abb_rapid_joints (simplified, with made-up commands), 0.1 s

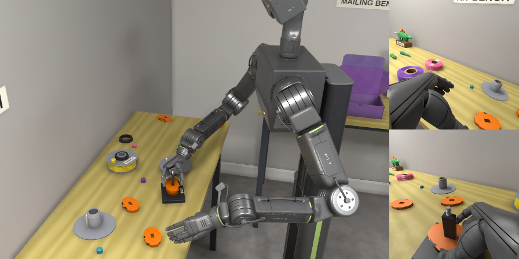R joints 16 35 -55 101 26 -29 65, 437 -18 47, -6 66 -74, 100 9 -1, 35, tips 12 7 104, 12 72 105, 5 37 53, -9 36 47, -18 35 43. L joints -31 28 27 119 61 -42 35, 405 354 158, 42 -64 -64, -83 -56 0, 81, tips 13 10 103, 18 -89 104, 3 -90 105, -11 -90 102, -24 -88 86. Torso joints 868. Base. Camera 430 1364 1000, -5 -89 -46, -100 4 2
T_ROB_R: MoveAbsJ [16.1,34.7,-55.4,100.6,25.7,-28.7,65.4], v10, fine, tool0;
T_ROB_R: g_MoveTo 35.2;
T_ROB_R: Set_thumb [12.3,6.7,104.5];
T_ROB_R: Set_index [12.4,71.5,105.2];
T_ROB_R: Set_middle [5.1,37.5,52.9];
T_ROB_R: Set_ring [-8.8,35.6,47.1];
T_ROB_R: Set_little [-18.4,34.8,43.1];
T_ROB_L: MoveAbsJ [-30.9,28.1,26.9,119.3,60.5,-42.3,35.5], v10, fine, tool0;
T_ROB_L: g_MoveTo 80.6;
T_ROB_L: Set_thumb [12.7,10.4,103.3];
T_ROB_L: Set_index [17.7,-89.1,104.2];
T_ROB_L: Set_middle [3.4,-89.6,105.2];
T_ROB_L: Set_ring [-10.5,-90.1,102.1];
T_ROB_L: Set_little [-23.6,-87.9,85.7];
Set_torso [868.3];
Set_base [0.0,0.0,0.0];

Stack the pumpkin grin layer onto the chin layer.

T_ROB_R: MoveAbsJ [15.7,34.0,-55.6,98.8,25.3,-27.4,64.9], v80, fine, tool0;
T_ROB_R: g_MoveTo 19.8;
T_ROB_R: Set_thumb [13.4,17.7,104.4];
T_ROB_R: Set_index [13.8,61.4,105.4];
T_ROB_R: Set_ring [-9.0,35.7,46.8];
T_ROB_R: Set_little [-18.1,34.8,43.2];
T_ROB_L: MoveAbsJ [-31.0,28.1,26.9,119.3,60.6,-42.3,35.4], v10, fine, tool0;
T_ROB_L: Set_thumb [12.7,10.3,103.3];
T_ROB_L: Set_index [17.7,-89.0,104.3];
T_ROB_L: Set_middle [3.4,-89.5,105.3];
